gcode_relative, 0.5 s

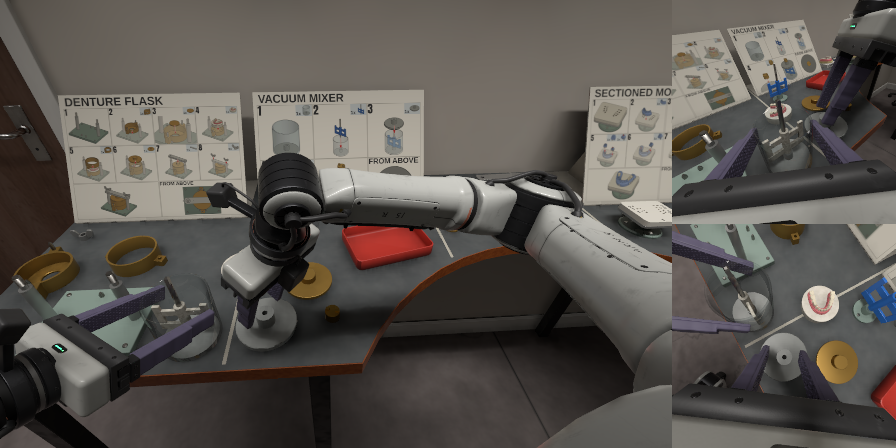R 485 -103 59, 31 15 -94, 43 -90 0, 54. L 530 9 76, 50 -78 -38, -84 -54 0, 95. Base. Head -30 37. Camera 145 -44 465, 69 -40 -60, -50 -86 0

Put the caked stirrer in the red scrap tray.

T1 G91 G1 X7.1 Y53.7 Z79.9 A5.2 B-12.7 C-11.4 S44.1
T2 G91 G1 X0.0 Y0.0 Z0.0 A0.0 B0.0 C0.0 S85.1
